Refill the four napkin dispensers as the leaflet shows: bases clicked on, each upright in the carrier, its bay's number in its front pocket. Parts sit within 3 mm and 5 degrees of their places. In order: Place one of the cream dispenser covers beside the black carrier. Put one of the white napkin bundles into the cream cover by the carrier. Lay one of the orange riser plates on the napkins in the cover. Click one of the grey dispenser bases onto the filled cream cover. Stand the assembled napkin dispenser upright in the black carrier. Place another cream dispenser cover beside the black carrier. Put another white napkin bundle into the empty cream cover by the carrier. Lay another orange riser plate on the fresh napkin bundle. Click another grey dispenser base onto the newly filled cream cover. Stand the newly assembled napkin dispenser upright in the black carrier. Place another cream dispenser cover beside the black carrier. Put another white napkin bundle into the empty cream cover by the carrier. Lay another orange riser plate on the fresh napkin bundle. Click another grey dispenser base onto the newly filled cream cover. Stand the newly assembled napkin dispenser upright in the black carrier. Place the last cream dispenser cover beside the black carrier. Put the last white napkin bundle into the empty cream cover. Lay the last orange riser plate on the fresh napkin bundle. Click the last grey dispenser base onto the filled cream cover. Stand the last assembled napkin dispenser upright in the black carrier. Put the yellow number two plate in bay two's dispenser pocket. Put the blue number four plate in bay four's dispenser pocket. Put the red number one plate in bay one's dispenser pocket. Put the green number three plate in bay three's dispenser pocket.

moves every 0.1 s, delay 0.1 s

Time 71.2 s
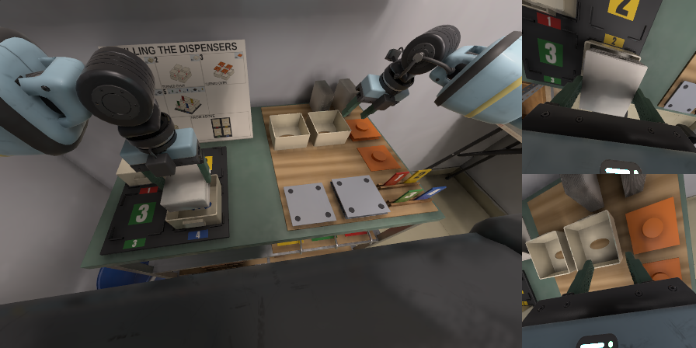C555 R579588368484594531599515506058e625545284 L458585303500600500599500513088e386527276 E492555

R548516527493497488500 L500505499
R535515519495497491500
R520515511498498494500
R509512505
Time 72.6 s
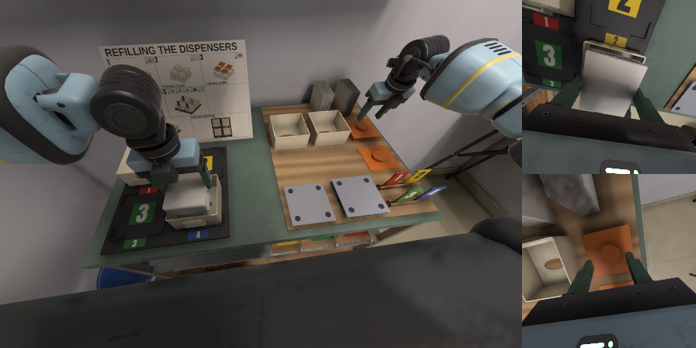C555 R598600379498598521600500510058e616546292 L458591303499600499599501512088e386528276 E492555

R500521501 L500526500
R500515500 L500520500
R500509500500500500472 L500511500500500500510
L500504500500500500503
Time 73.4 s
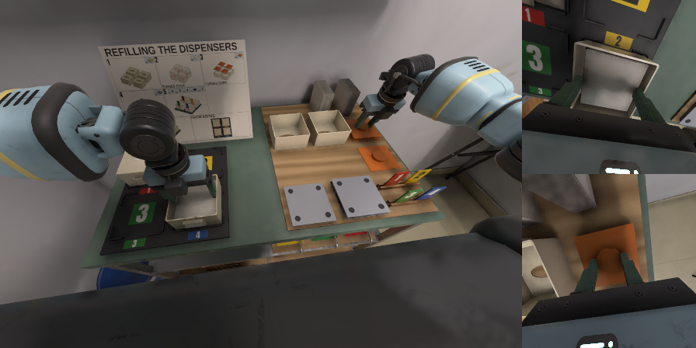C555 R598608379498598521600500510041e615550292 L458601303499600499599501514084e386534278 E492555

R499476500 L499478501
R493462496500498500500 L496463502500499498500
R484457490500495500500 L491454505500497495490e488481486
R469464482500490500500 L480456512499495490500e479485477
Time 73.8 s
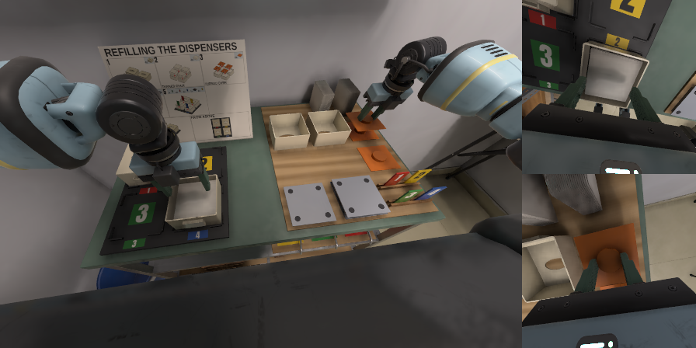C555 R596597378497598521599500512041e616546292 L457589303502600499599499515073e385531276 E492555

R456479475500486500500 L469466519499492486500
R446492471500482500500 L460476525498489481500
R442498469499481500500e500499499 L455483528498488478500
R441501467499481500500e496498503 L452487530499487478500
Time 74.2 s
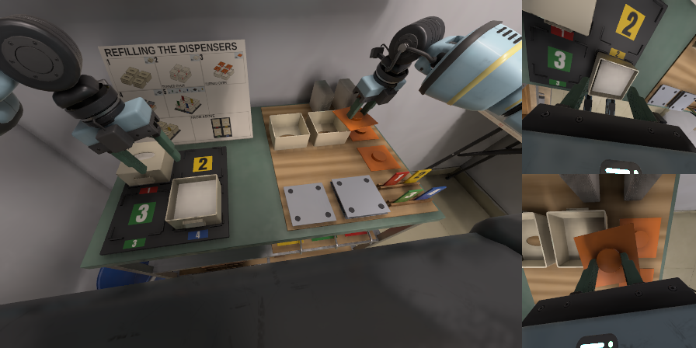C555 R577588368493598521594499533041e619543290 L443576312525597498593477528070e374529264 E492555

R441501467499481500500 L452487531499487478500
R441502466499481500500 L454488529499488479500
R441502466499480501500 L458488527499489481500
R442501467499480501500 L469492520499492486500
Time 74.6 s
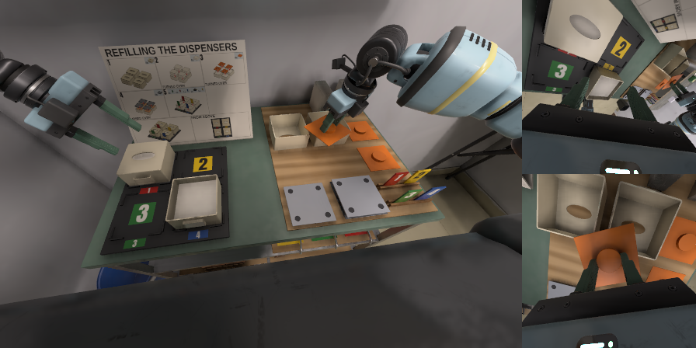C555 R551589354489598518581499558041e615543293 L424570326555584503574450544070e366535253 E492555

R442501467500481500500e476499516 L480495513500494491500
R442501467500481500500e472498517 L491497506500497496500
R442501467500481500500e469500517
R442501466499481501500e465501517 L500500501500500500500
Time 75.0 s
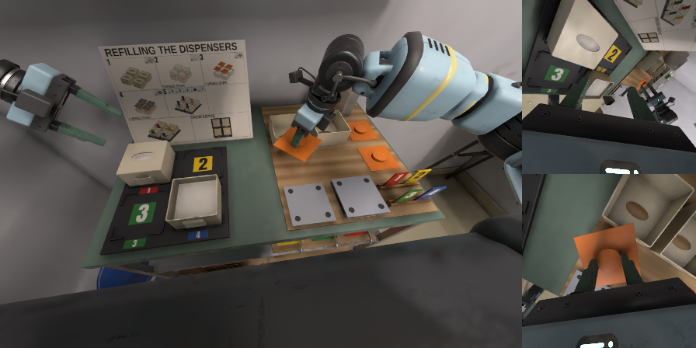C555 R526589341484598513561499579041e606543300 L416568331564577506564442550070e365538252 E492555

R442501467499481500500
R442501467500481500500 L500500500
R443501467500481500500
R443501467500481501500
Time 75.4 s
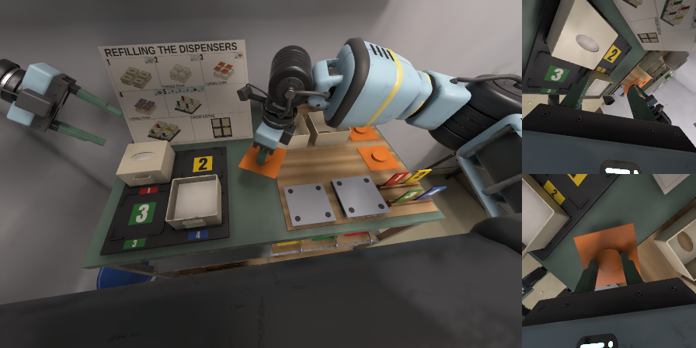C555 R500590327481598508536499593041e588544307 L416568331564577506564442550070e365538252 E492555

R443501467500482501500
R443501467500482500500
R444500467500481500500
R449500471500483500500
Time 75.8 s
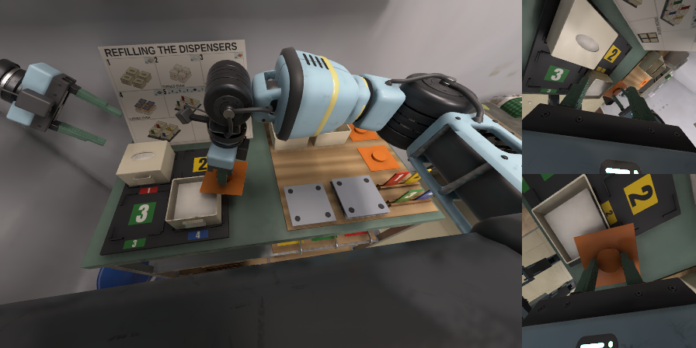C555 R475590313480598502509500600041e566544311 L416568331564577506565442550070e365538252 E492555

R457502475500485501500
R472506484500491501500
R486510491500495501500 L501500500
R495507497
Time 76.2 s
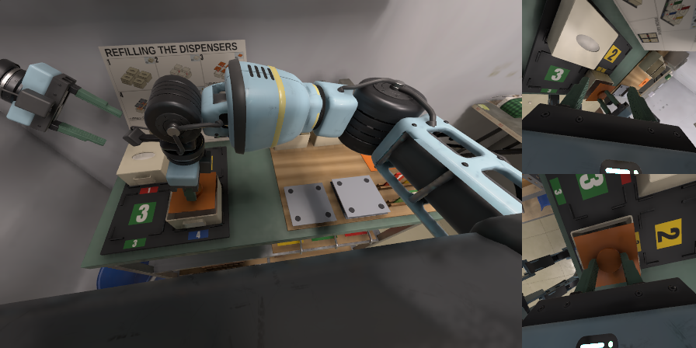C555 R459592304480598498491500600041e548545309 L416568331564577506565442550070e365538252 E492555

hold
hold
R500500500
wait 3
R500506500
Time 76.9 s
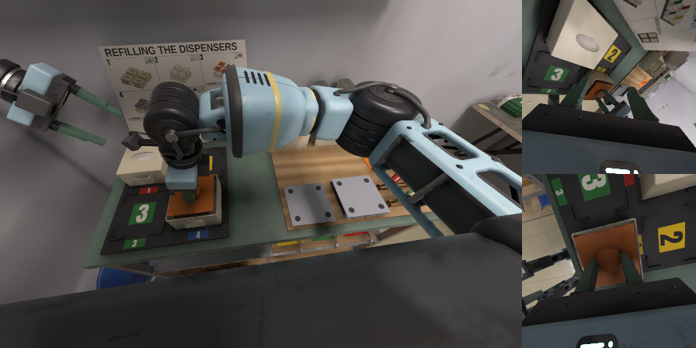C555 R458593304479598498490500599041e546546309 L416568331564577506564442550070e365538252 E492555

R500512500499500499500
R500513500
R500510500
R500507500
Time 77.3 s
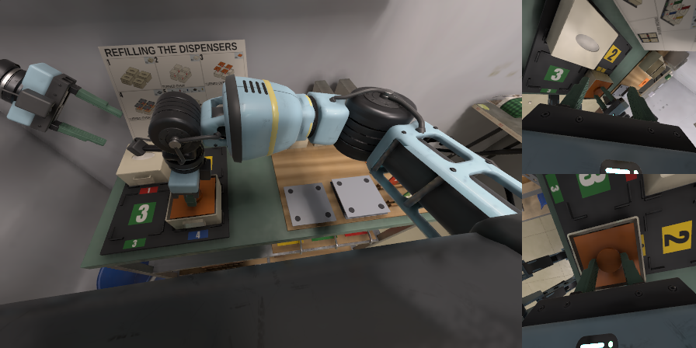C555 R458598304480598497490501599041e546548309 L416568331564577506564442550070e365538252 E492555

R500504500500500500515
R500502500
hold
hold
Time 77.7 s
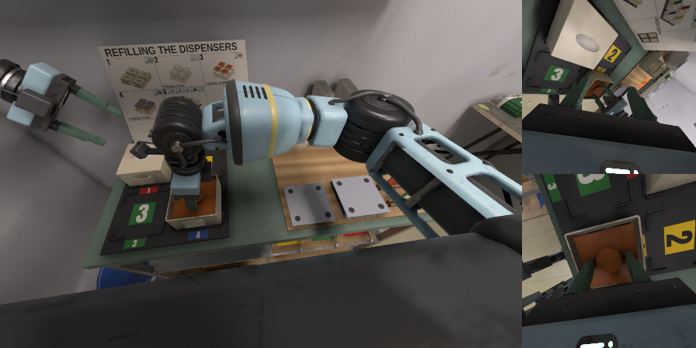C555 R458599304480598497490501599056e546549309 L416568331564577506564442550070e365538252 E492555

R500499500
R501491500500499500500
R505482500500497500472 L502501500500500500460
R515480501501493500500e514486504 L512504497501501500460
R527483501503487501500 L525508493502503501460
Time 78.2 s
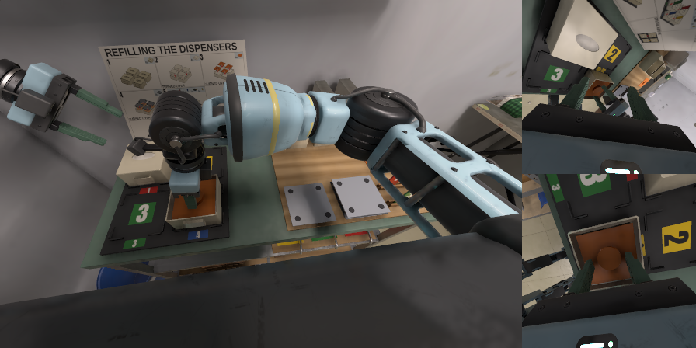C555 R459596304480598497488501599049e547548309 L416568331564577506564442550067e365538252 E492555

R542493502505480501500 L541512489503504503461e501500502
R554501503506474501500 L555516486503505503500e503499506
R560506502506470501500 L563518484504506503500
R561507502506469501500 L563519483504506503500
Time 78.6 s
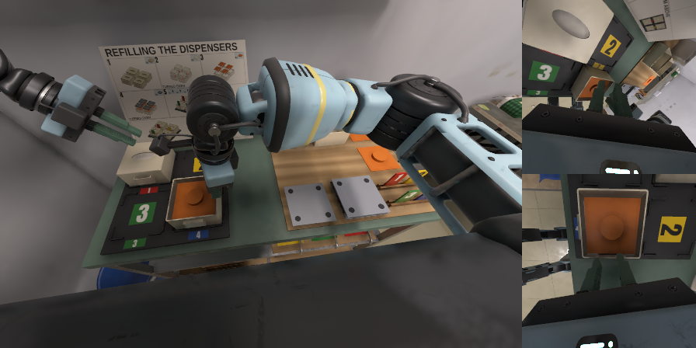C555 R476592304479598498461494592028e564545311 L433573326562578506569442544014e365538253 E492555

R561507502507469501500 L562518483504506503500
R561507502507470501500 L562520483504506503500e518500526
R561507502507469501500 L563519483504507503500e522498530
R560507503506470501500 L562518484504507504500
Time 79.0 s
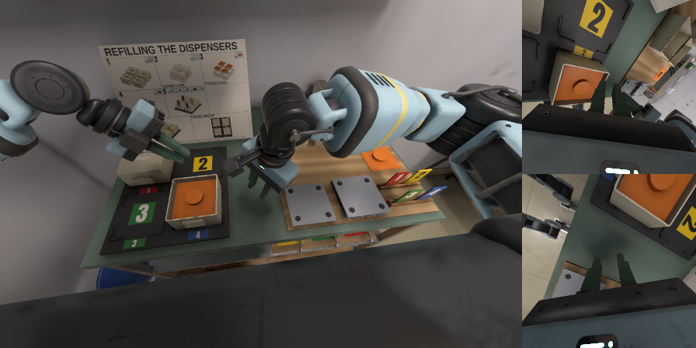C555 R502595305478598499425484564028e591547306 L460582318558581505575444534014e371539262 E492555

R560508502506470501500 L562520483504506504500
R561505503507469501500e559498461 L563518483504506503500
R558506502506471501500e552495459 L563519483504506503500
R552506501506474501500 L562519484504506503500
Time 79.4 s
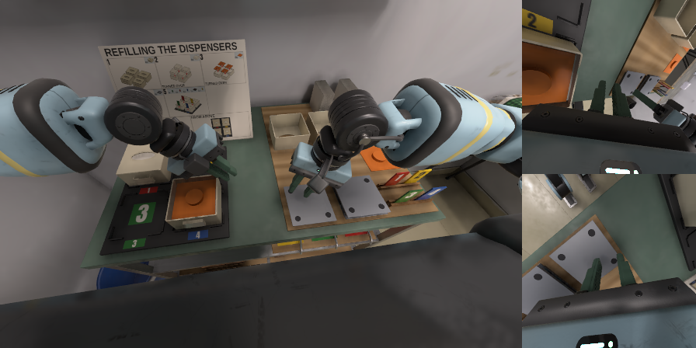C555 R528597305477597499405478523028e616548292 L486590310554584504581446523014e385539277 E492555

R540505501505479501500 L560519484504506503500e554501532
R526503501503486500500 L556517485504505503500e552501526
R512501501 L543513489503504502500e543502518
R503500501500498499500 L528508493502503501500
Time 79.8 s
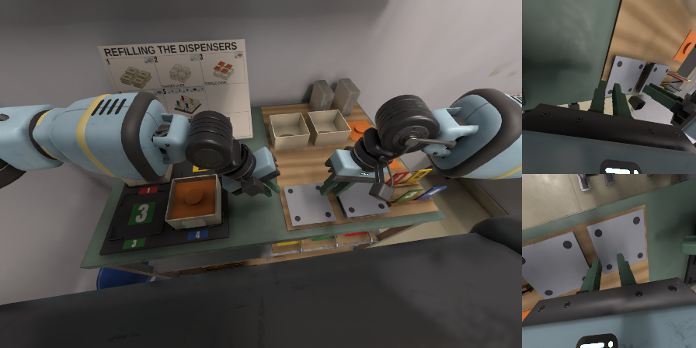C555 R545599305476597498403476492028e630547277 L512598303550586505585449513014e408540290 E492555

L512504497
L503501499
hold
hold
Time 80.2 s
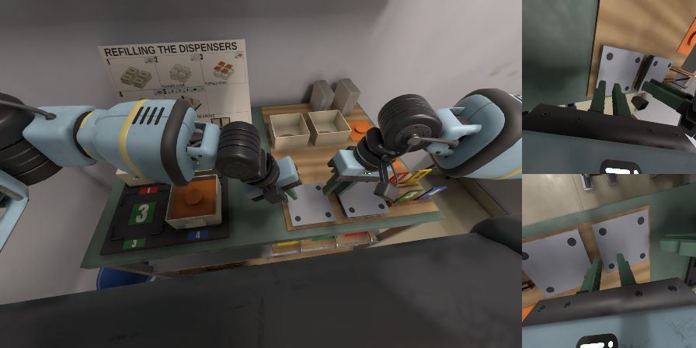C555 R547599305477597498403477490028e630546277 L519600301550587505586450510014e416540293 E492555

hold
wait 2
R501511499500500501500 L500511501
R501521499 L500521501500500501500
R501524500 L501524500
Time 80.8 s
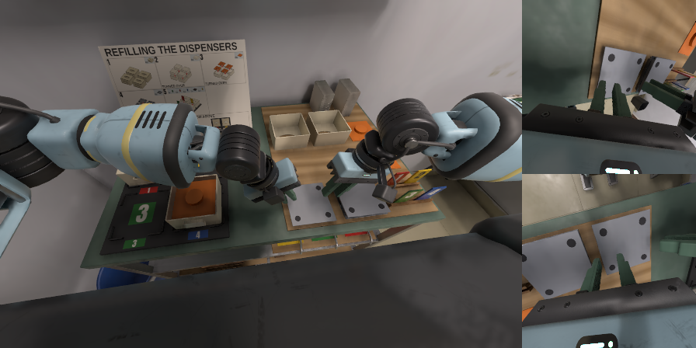C555 R547602305476597498403476490028e631547277 L519603301549587505586450510014e416542293 E492555

R501521500 L501520501
R501515499 L500515500
R500509500 L500509500
R497504500 L502504500
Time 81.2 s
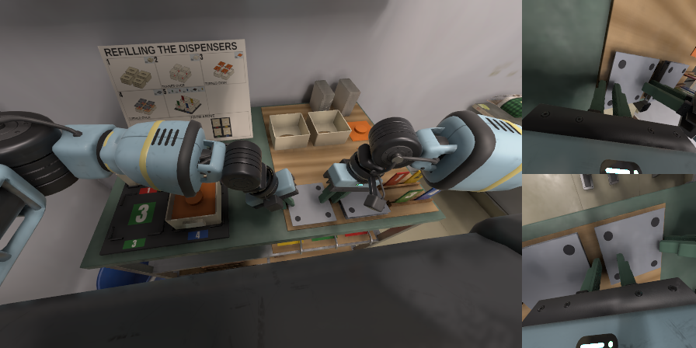C555 R547610305476597498403476490028e631551276 L519611301549587505586451510014e417547293 E492555

R495501499 L505501501
R494500499 L506500501
R495498500 L504498501e504497501
R493489500 L500489500e498491500
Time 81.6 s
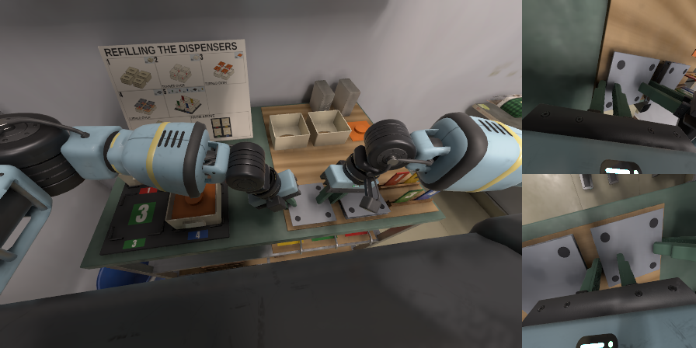C555 R545611305477597498403477490029e630551277 L521612301549587505587451510014e418548293 E492555

R488480499 L495479500e492485499
R474476498 L480476499e477484494
R459477498 L464476499e462486487
R448479499 L454478500e454488481
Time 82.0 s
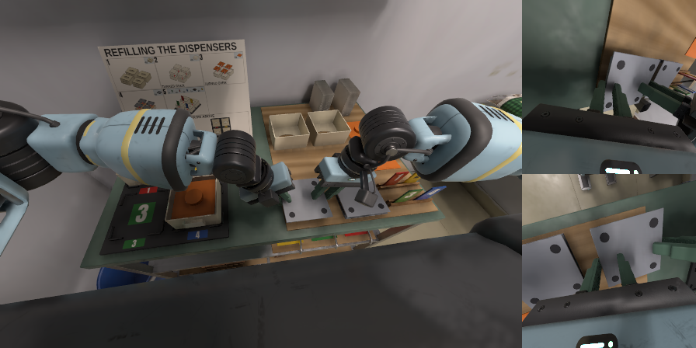C555 R538603305477597498403477490029e626550282 L514604301548588506587452510015e414543293 E492555

R444480499 L449480500e451489476
R443481498e450492536 L448481499e451490472
R443480498 L448481498e451492467
R443480498 L449481498e457493465
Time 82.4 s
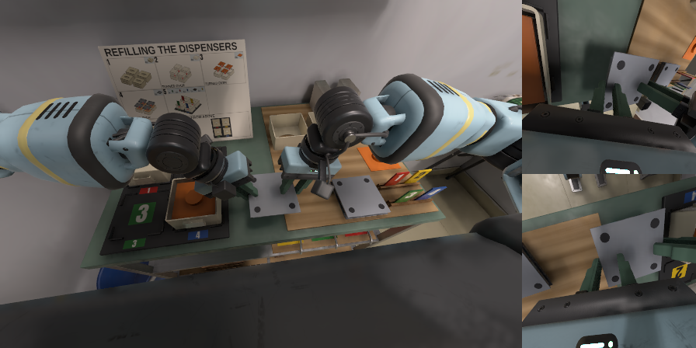C555 R516595305477597498403477490029e608547298 L492596301548587505587451510015e393538283 E492555

R443481498 L448481499e458495461
R443481498 L449481499e463496460
R443481498 L449482498e467497459
R443481498 L448482499e469499457
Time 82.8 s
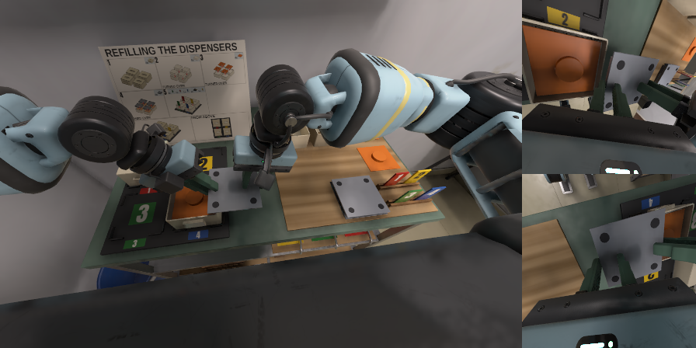C555 R493587305477597498403477490029e585543308 L470588301549587505587451510015e375535267 E492555

R445484498 L450486499e475500459
R453497498 L458498499
R464510499 L469511500
R478522499 L483522499
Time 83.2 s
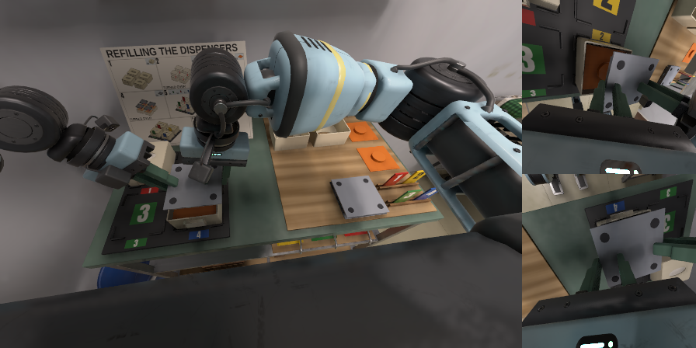C555 R473585305477597498403477490029e564539311 L450585302549587505587451510015e364536251 E492555

R489520500 L494521500
R495513499 L500514500
hold
L502501499
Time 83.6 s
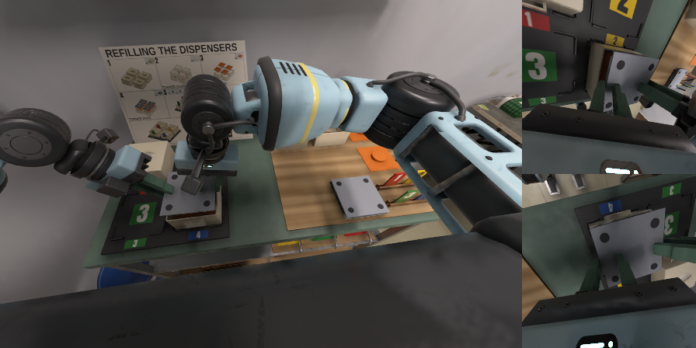C555 R469592305477597498403477490029e558544311 L446592302549587505587451510015e362540247 E492555

hold
hold
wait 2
R497505499498499502500 L502504499497499500500
R496509498495499503500 L501508498495499501500
